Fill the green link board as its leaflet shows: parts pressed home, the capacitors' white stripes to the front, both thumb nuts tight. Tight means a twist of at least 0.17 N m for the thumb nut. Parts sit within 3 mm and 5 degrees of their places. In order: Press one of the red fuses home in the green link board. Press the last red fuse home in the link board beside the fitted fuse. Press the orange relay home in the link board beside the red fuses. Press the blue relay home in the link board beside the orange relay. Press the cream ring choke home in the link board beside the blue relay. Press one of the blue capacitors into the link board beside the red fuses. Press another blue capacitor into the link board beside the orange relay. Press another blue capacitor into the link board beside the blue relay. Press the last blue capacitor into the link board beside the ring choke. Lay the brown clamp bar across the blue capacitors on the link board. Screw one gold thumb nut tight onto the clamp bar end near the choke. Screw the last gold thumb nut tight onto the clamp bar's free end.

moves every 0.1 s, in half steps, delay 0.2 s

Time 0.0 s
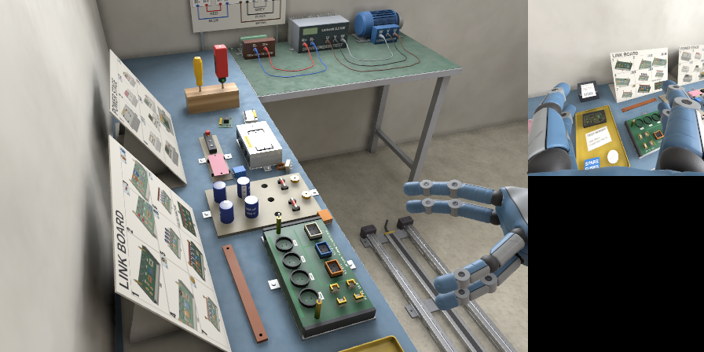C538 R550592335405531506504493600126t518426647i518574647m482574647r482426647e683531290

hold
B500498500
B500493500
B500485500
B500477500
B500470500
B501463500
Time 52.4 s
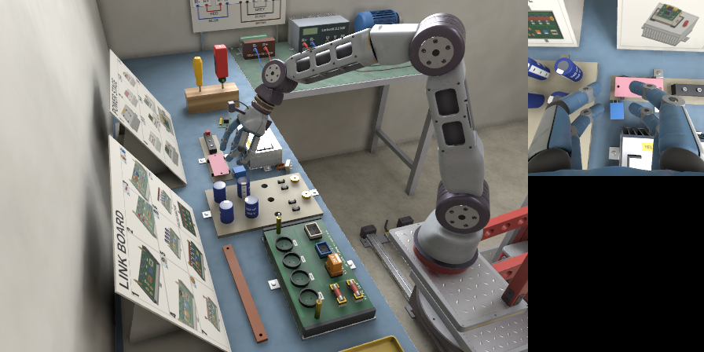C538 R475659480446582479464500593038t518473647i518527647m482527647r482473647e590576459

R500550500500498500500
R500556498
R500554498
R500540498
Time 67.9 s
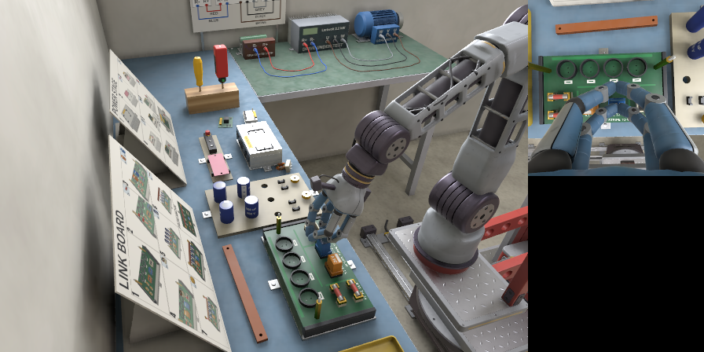C538 R528656398459590487471501596000t518494647i518506647m482507645r482496645e632568445

hold
Rr500504499
R496514501t500501498i500497498m500499500r500501500
R496494503502498500500t500490500i500508500m500510502r500489502
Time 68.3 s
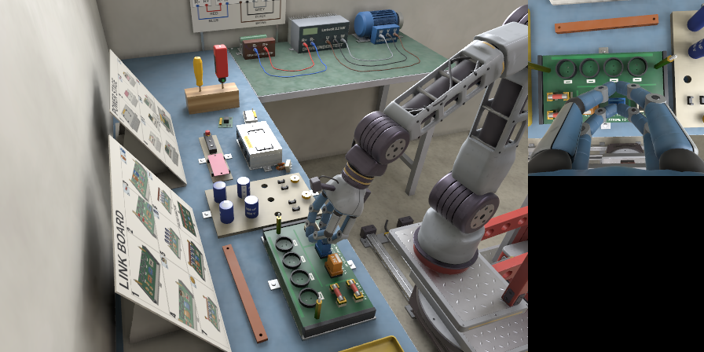C538 R528657399460591487471501596000t518494647i518506647m482507645r482495645e632568445

R494480515506488499500t500479500i500521500m500522502r500477502
R494474533510474497500t500477500i500524500m500523501r500475501
R493482554515456492500t500485500
R493494572522440489500t500494500m500507500r500492500
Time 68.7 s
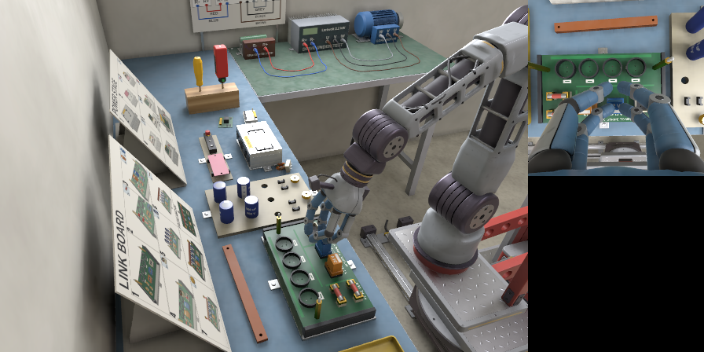C538 R527655400461591488469499595014t518484647i518514647m482516646r482485646e632568445

R489504583524430487500i500503500
R490506587522426485500
R488506587518426484500
R488508587516424484500r500501500
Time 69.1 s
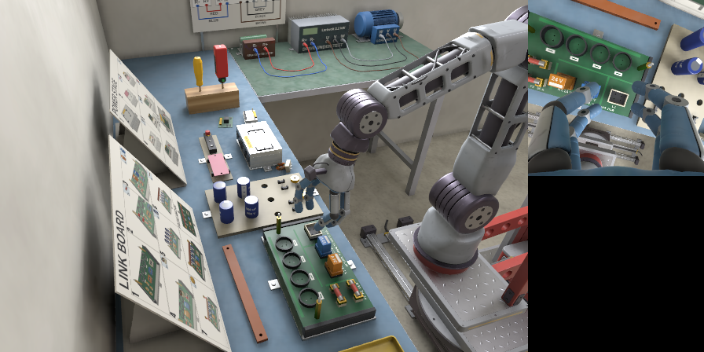C538 R526654415474596488431490571046t518469647i518531647m482531646r482469647e629568444

R488508589514424486500t500501500i500499500m500499500
R488508589510422485500
R490508587506422485500
R490508587504422484500
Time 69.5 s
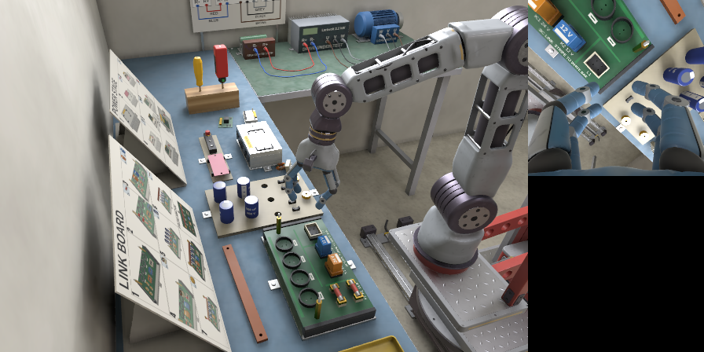C538 R524655431488599489406493532046t518469647i518531647m482531646r482469647e622568443

R490508587500422484500
R488508587496422483500
R488510587494424483500
R488508587490424485500
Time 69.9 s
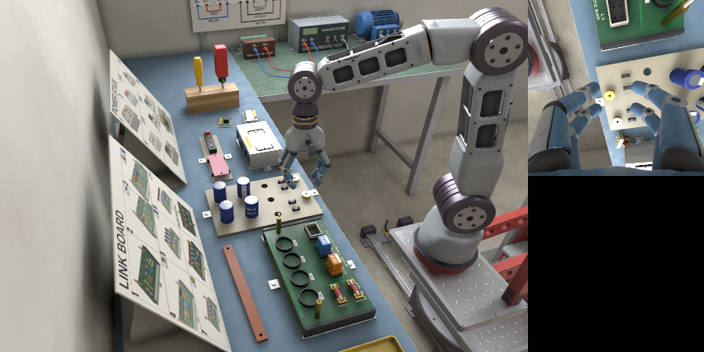C538 R523656449505599489402503479044t518470647i518530647m482530646r482470647e610569445

R490508589486424484500
R488508589484424484500
R491510586482426483500
R489510581480430485500
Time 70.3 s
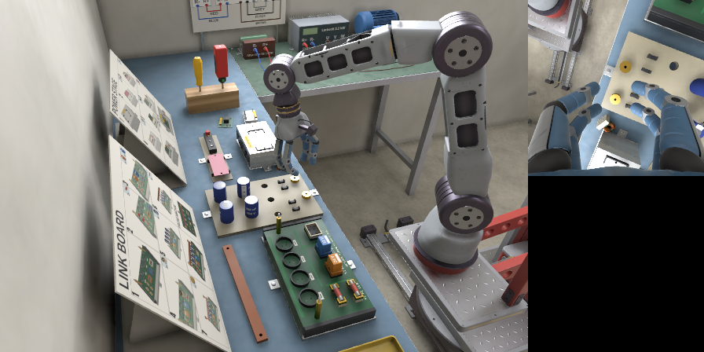C538 R521658469524597490432509427044t518470647i518530647m482530646r482470647e592574453

R491508569480442487500
R493506552485456490500
R498504532491474493500
R500500514497488496500
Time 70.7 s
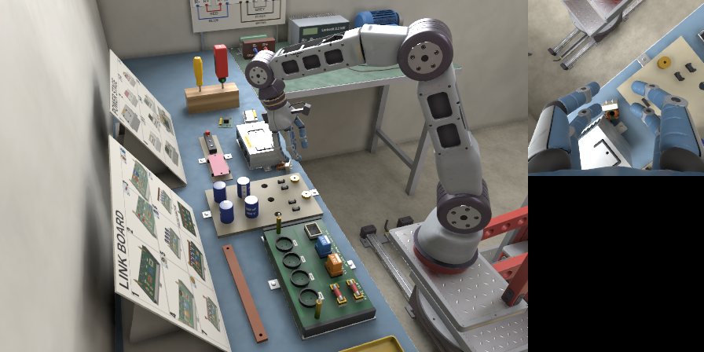C538 R520659484538592491472502404044t518470647i518530647m482530646r482470647e581580460

R499500504
hold
hold
R500516498
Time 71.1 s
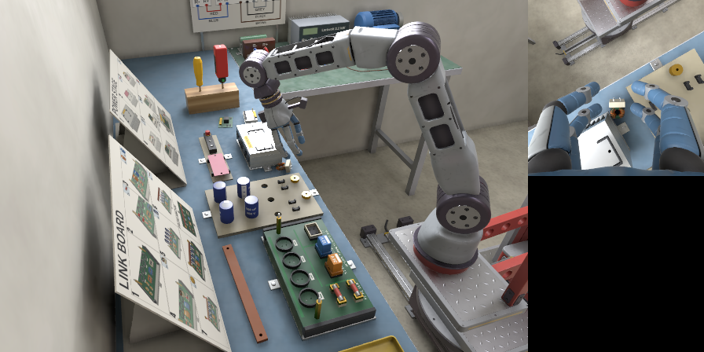C538 R519660487541591492480500402044t518470647i518530647m482530646r482470647e579581461

R500532498
R498550500500498500500
R498554500
R500552500
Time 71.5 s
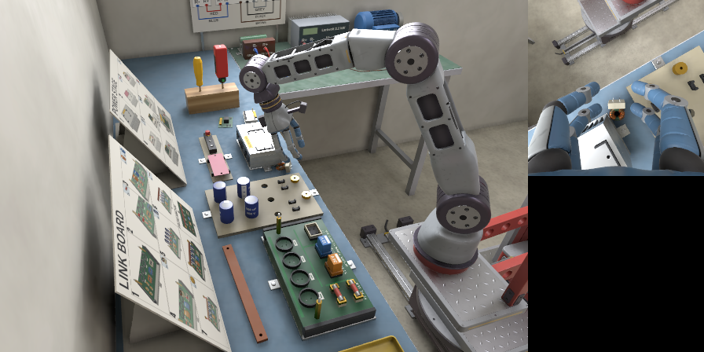C538 R519665487541591492480500402044t518470647i518530647m482530646r482470647e578581462

R500540500502500502500
R500522500
hold
R500500500
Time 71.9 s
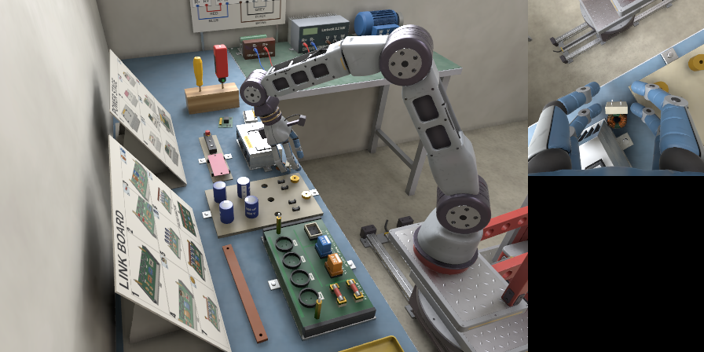C538 R519673487540591492481500402044t518470647i518530647m482530646r482470647e576583462

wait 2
Rt500504500i500496500m500497500r500503500
Rt500505500i500495500m500495500r500507500
Rt500505500i500495500r500505500
Rt500505500i500495500m500495500r500505500
Rt500505500i500495500m500495500r500505500
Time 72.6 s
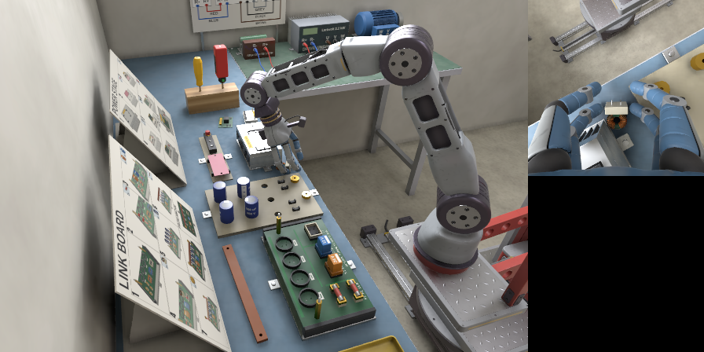C538 R519674487540591493481500402037t518474647i518526647m482527646r482474647e576583462

Rm500495500
Rt500502499i500496499m500496499r500504499
Rt500505498i500492497m500490497r500510497
R500490500t500509497i500487495m500484495r500516495
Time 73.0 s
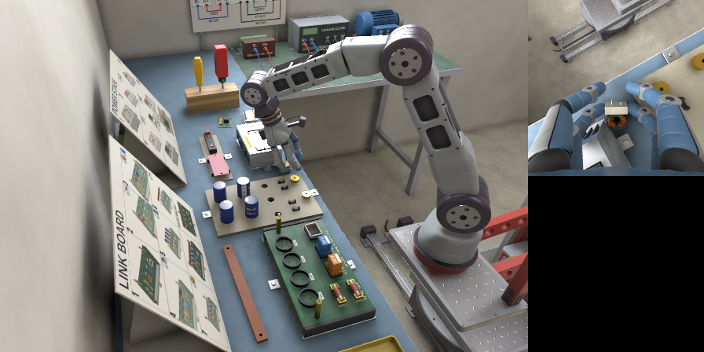C538 R519673487540591493481500402027t518479647i518522647m482524647r482477647e576583462

R500470500t500508497i500488495m500484494r500516494
R499446494500506502500t500495502i500506503m500497500r500502500
R496432481502516502500r500502500
R495442465503532504500r500503500
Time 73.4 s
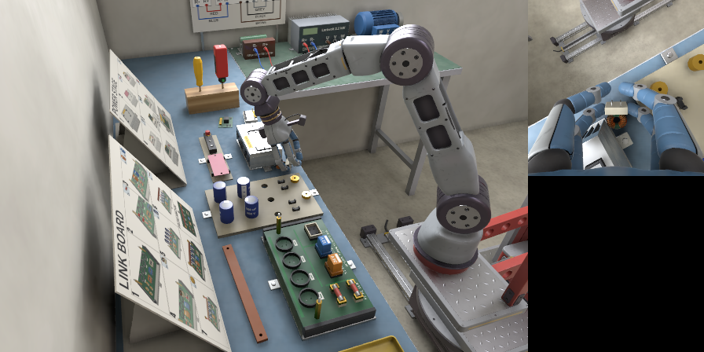C538 R519671487540591493481500402007t518487644i518510642m482523646r482478646e577582462

R493470449505550507500m500495500r500505500
R492496436503564508500r500505499
R489510428501570508500m500494499r500506499
R490514426499572506500m500493498
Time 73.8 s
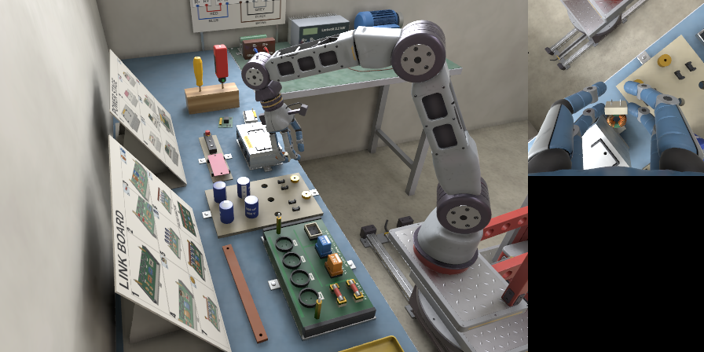C538 R518661479533593485456502410024t518479647i518520647m482523648r482477648e584578458

R490516426498572502500r500507498
R489516428494572499500m500493498
R490516426490572499500m500492498r500508498
R491514432490568497500
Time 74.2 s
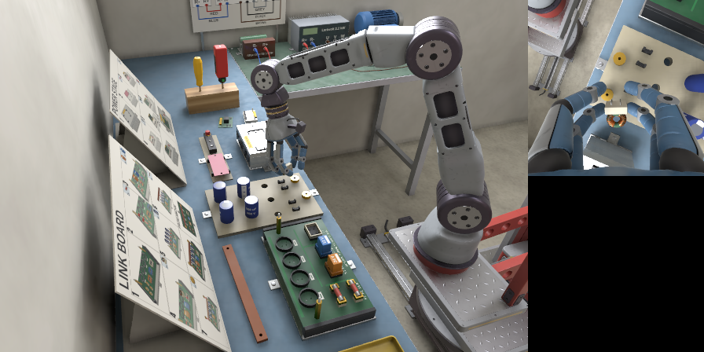C538 R515664464520594471418499443025t518479647i518520647m482523648r482477648e589576455

R492514440489560494500m500491497r500509497
R494518455491544495500
R495528473494526497500r500510497
R498526488496512499500m500490497r500510497
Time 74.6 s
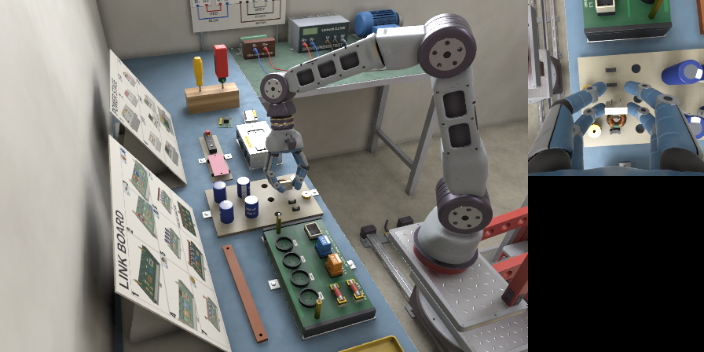C538 R513666451507591460402499480025t518479647i518520647m482523648r482477647e592574453

R501516496498504500500
R502504500r500511497
Rm500489496r500511496
Rm500488496
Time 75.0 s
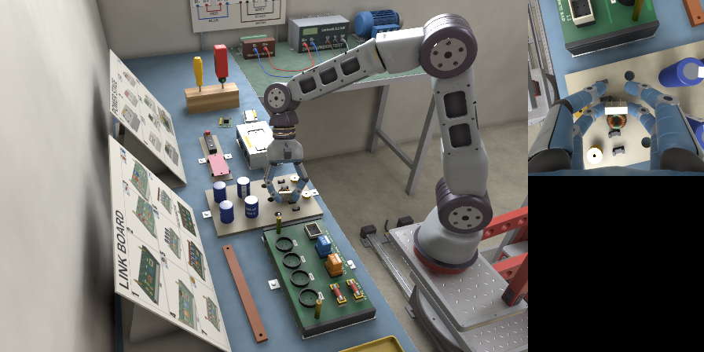C538 R512671447503590456400500493025t518479647i518520647m482523647r482477647e592574453

Rr500512496
Rm500488496
Rt500496500i500505500m500492496r500508497
Rt500493500i500508500m500496497r500504497
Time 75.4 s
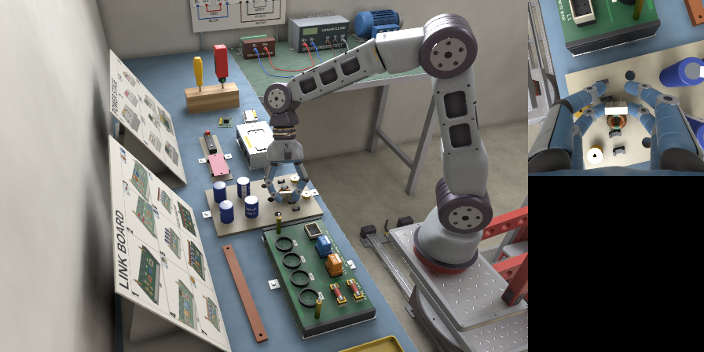C538 R512671448503590456400500492025t518479647i518520647m482523647r482477647e592574453

Rt500492500i500509500m500499497r500501497
Rm500500498r500500498
Rm500501499r500499499
Rt500499500m500502500r500498500
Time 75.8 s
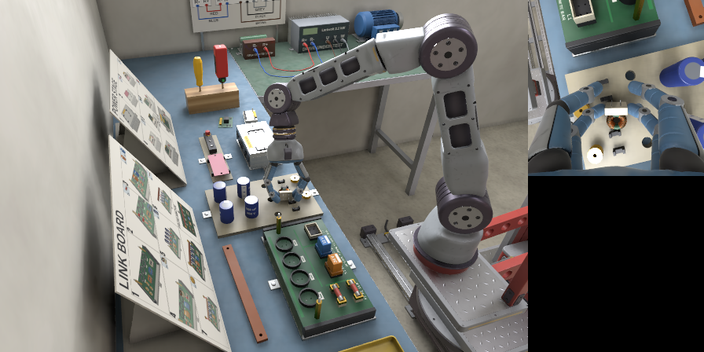C538 R513671448504590456400500492040t518472647i518528647m482524645r482476645e592574453

Rm500503501r500497501
Rm500504502r500496502
Rm500504502r500496502
Rm500503501
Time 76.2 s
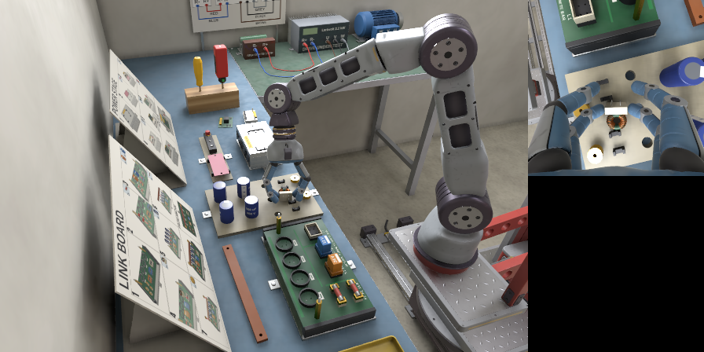C538 R513671448504590456400500492044t518470647i518530647m482528646r482472646e592574453

hold
R500498500r500499500
R500482500
R500468502496502499500
R499466508488506502500
R498478514477508503500
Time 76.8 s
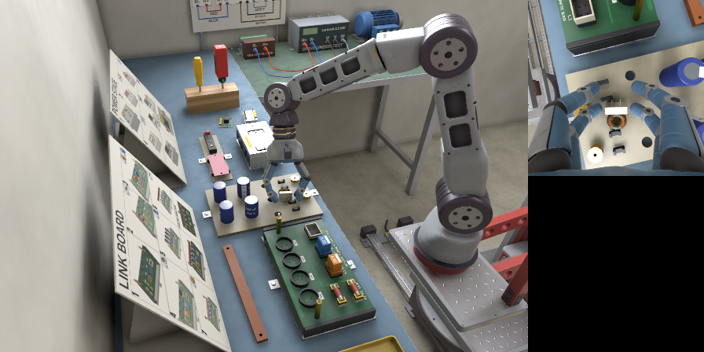C538 R513669448504590456400500492044t518470647i518530647m482530646r482470647e592574453

R500490518465512503500
R499500520457514502500
R499502524453514502500
R499504524451514502500
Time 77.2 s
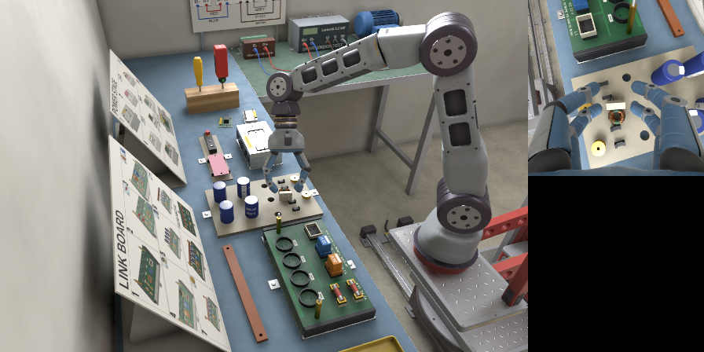C538 R512664449500583444400498498044t518470647i518530647m482530646r482470647e593574456

R499504522453514502500
R499504520458512500500
R500510516466508499500
R500520512474506499500
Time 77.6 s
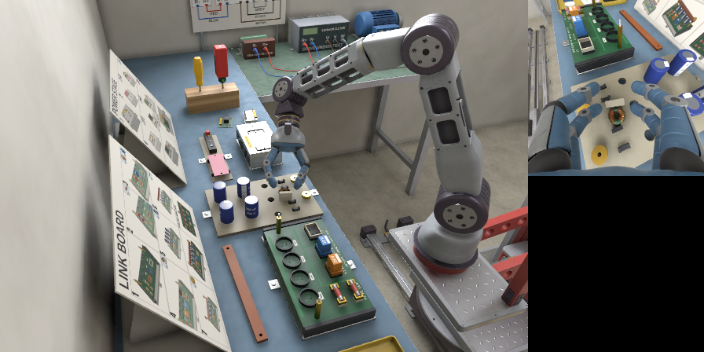C538 R512664453492560421400497509044t518470647i518530647m482530646r482470647e588578465

R499532504
R500536500
R500526498
R500510500500500500500
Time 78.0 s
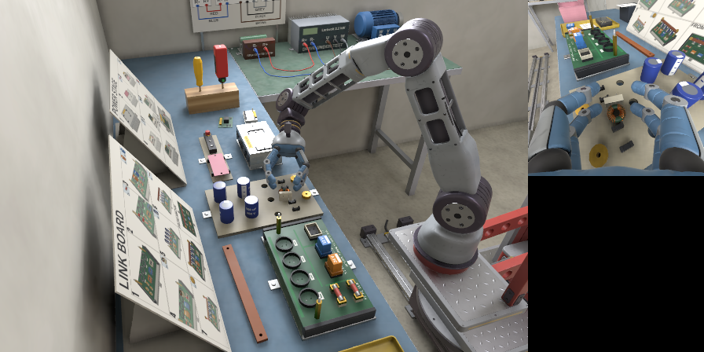C538 R512667456488545411401500514044t518470647i518530647m482530646r482470647e582582472

hold
hold
Rt500504500i500496500m500497500r500504500
Rt500505500i500494500m500493500r500505500
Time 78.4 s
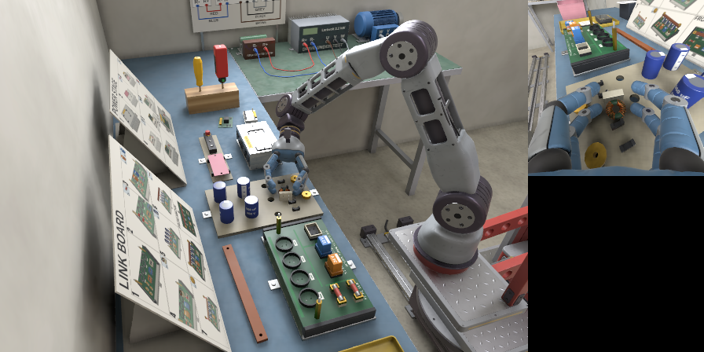C538 R512671456488544411401500513044t518470647i518530647m482530646r482470647e581583473

Rt500505500m500495500r500505500
Rt500505500i500494500m500495500r500505500
Rt500505500i500495500m500496500r500505500
Rt500503499i500495499m500496499r500504499
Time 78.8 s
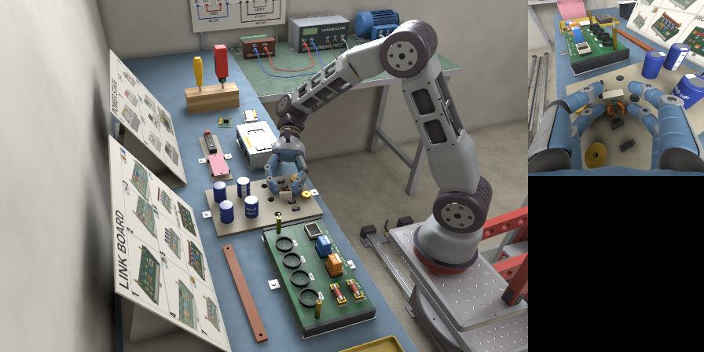C538 R512671456488544411401500513033t518476647i518524647m482524646r482475647e581583473

Rt500508497i500487495m500486496r500514495
Rt500515494i500477490m500475490r500525490
R500490498500498502500t500519492i500473487m500468486r500532486
R503474496501498506500t500512495i500484492m500470487r500530487
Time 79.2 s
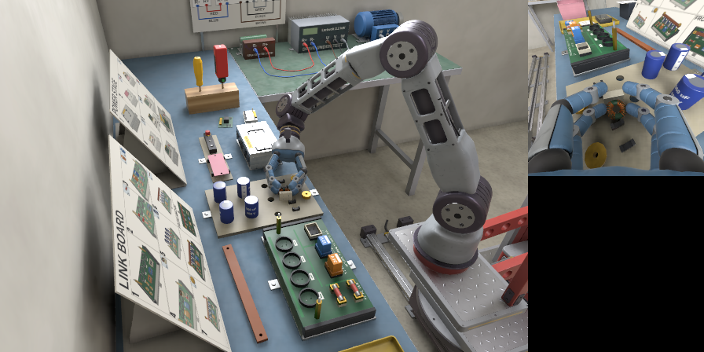C538 R512671456488545411401500513007t518487643i518509642m482522646r482478646e581583473

R508466489508494517500t500489505i500517507m500498501r500502501
R513470476518490535500t500488505i500518508
R519480462527482552500t500490504
R524484455534476563500i500507502m500496499r500504499
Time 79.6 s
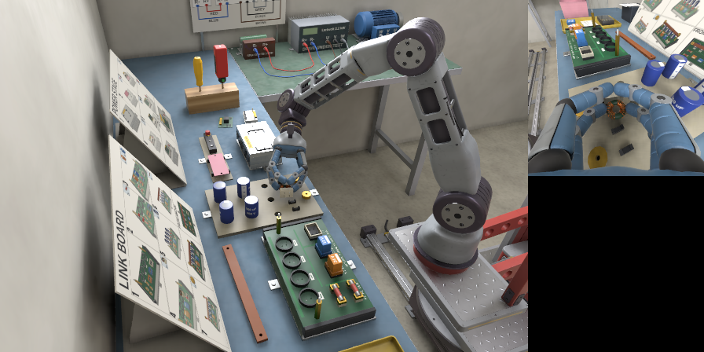C538 R513665453486548413401487509014t518484646i518513645m482523647r482477647e586579469

R527486449539470568500i500502500m500495499r500505499
R527484447541468570500r500506499
R527484447543466568500m500494499
R527486447546464565500m500494498r500507498
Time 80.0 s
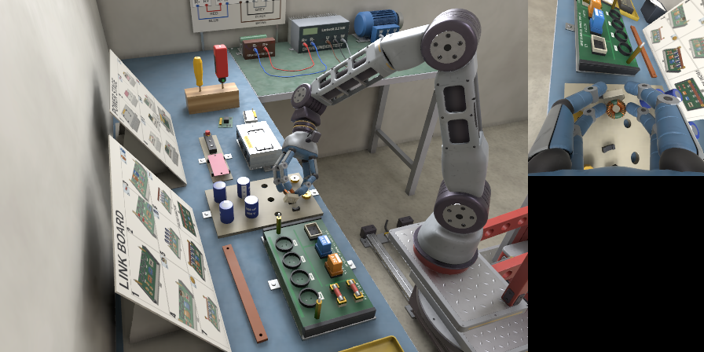C538 R517663445478559423414450486024t518480647i518520647m482523648r482477648e597573460

R527486447546462561500m500493498
R529486447549460559500r500508498
R529486447551458557500m500493498
R529486447553456555500m500492498r500508497
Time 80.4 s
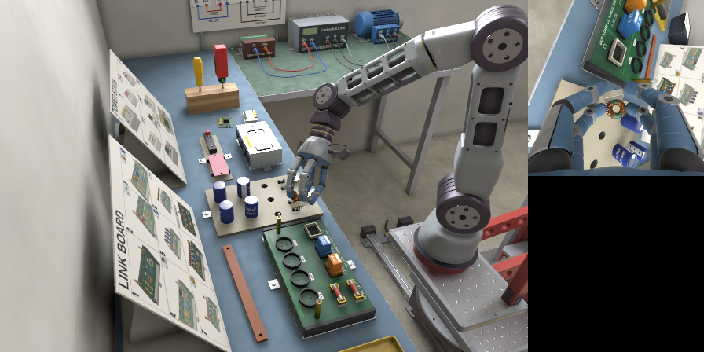C538 R523660433465571439457430444024t518480647i518520647m482522647r482477648e621568446

R527486447554456552500m500492497r500509497
R527486447556456548500
R525488449555458544500m500491497r500510497
R522490455550462537500
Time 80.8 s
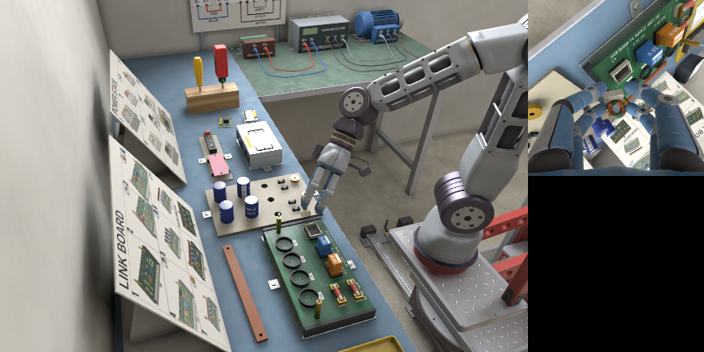C538 R528658423454577455502450413024t518480647i518520647m482522647r482478647e640568442

R519500466537472527500m500490497
R511516479522482515500r500511496
R505522493511492508500m500489497
R502514498r500511496
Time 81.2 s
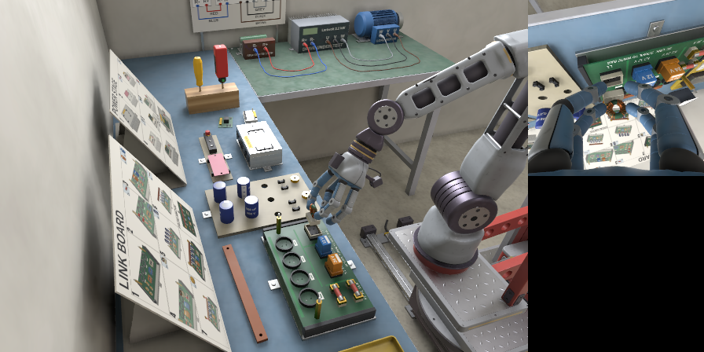C538 R532658416447578466528479407024t518480647i518520647m482522647r482478647e650570445

R502504500r500512496
Rm500488496
hold
Rm500487496r500513496
R498502498498498498500
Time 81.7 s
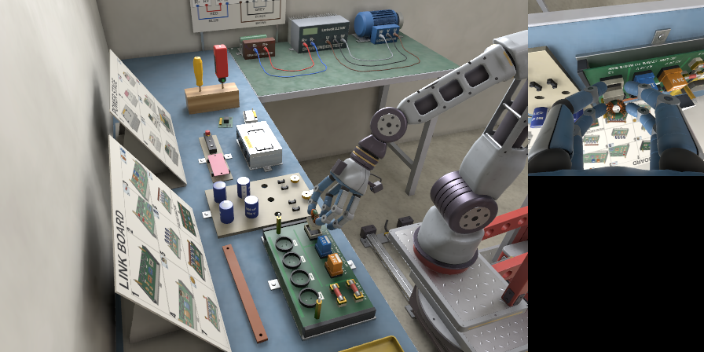C538 R532660416446577467530481406024t518480647i518520647m482522647r482478647e649570446

R498508498497496496500m500487496
R498514498497496494500m500486496r500514496
R500518498
R500518498
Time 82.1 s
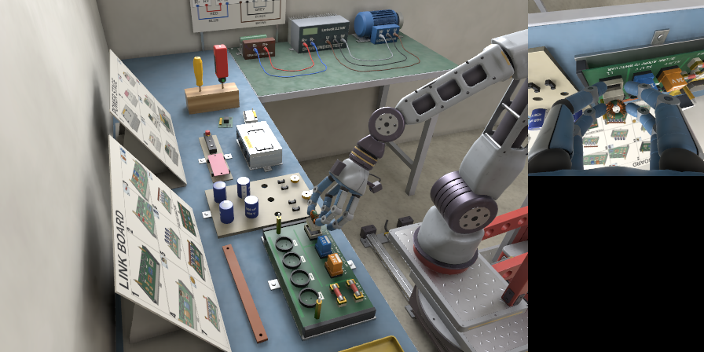C538 R532661416448578465531479407024t518480647i518520647m482522647r482478647e648569445

R500512500498500500500m500485496r500515496
hold
Rm500485495r500516495
Rm500484495
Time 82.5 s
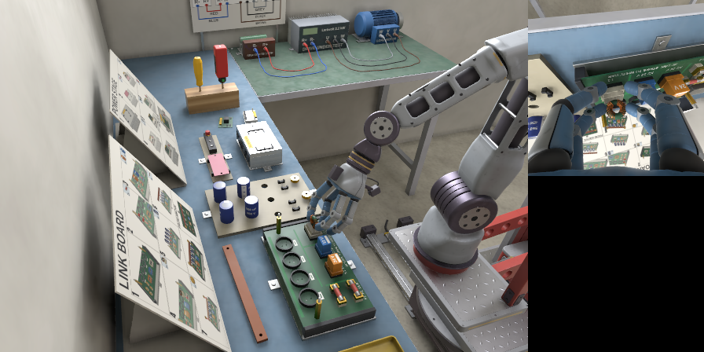C538 R532664415450578464531477408024t518480647i518520647m482522647r482478647e645569445

Rt500499500i500501500m500485495r500515495
R500500500t500495500i500505500m500489495r500512495
R500502500t500493500i500507500m500493496r500508496
R500504500t500494500i500506500m500494496r500507496
Rm500494497r500506497
R500502500m500495498r500505498
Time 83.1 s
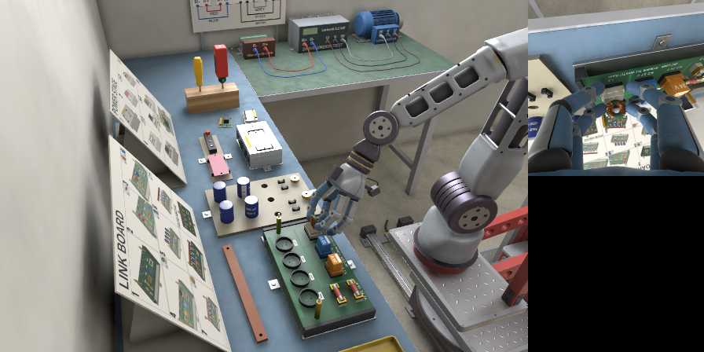C538 R532664415449578464531477408032t518476647i518524647m482522646r482478646e645569445

Rm500496498r500504498
Rm500497499r500503499
Rm500498499
Rt500498500m500498500r500502500
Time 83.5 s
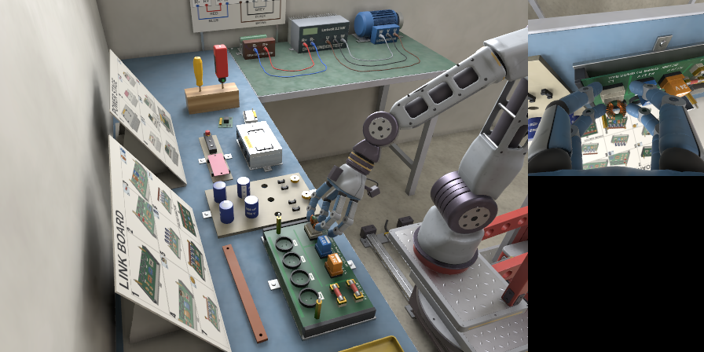C538 R532664415449578464531477408038t518474647i518527647m482523645r482477645e645569445

Rm500499500r500501500
Rm500500501r500501500
Rr500499500
Rm500501500
Rm500501500r500498500
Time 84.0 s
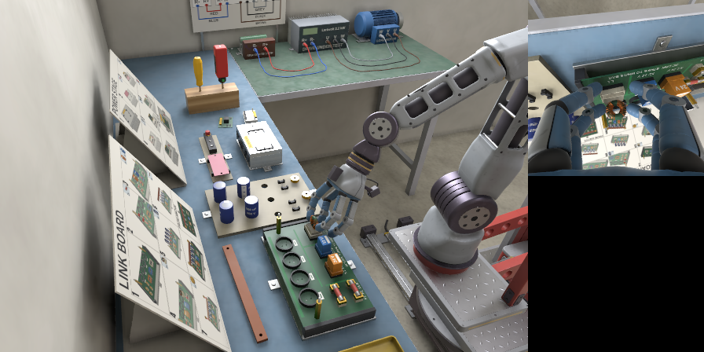C538 R532664415449578464531477408038t518473646i518527647m482524645r482477646e645569445

Rt501498501m500503501r500498501
Rt501497501r500497501
hold
hold
R500490500
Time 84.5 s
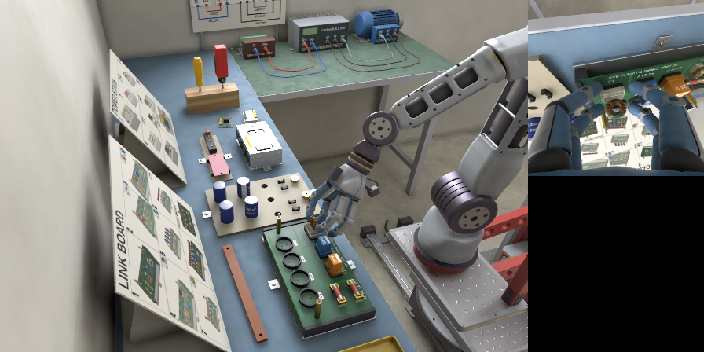C538 R532664415449578464531477408038t519473647i518527647m482527647r482473646e645569445

R500478500
R500470500t500499500
R500472500t499501500
R500482500t499502500
hold
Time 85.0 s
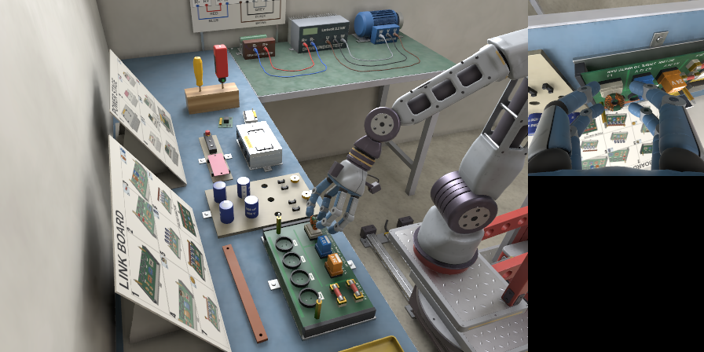C538 R532660415449578464531477408041t519471647i518527647m482527647r482473646e647569445

hold
hold
R500482500504498501500t500504500i500497500m500496500r500503500
R498464500508494501500t500508500i500493500m500493500r500507500
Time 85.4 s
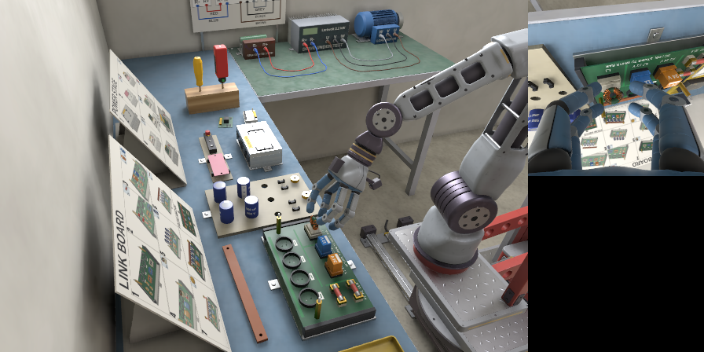C538 R532659415449578464531477408039t518472647i518527647m482527647r482473646e648569445

R496464499520484503500t500510500i500490500m500490500r500510500
R494482499534474501500t500506500i500490500m500494500r500510500
R492492499548462500500t500506500i500495500m500494500r500505500
R492496501557454499500t500502499m500498499
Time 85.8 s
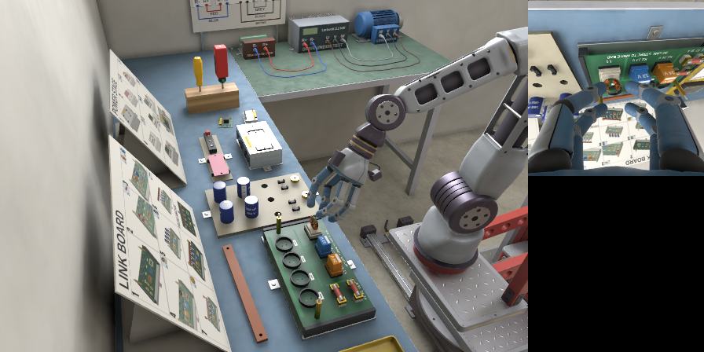C538 R531653415452582470541490409020t518482647i518518647m482518647r482482647e649570446

R490498501559448496500t500511496i500487495m500485495r500513495
R490500501558446492500t500501500i500498500m500498500r500501500
R490500501556444489500t500504499i500493498m500494498r500507498
R490500501554444487500t500496502i500505502m500505502r500496502
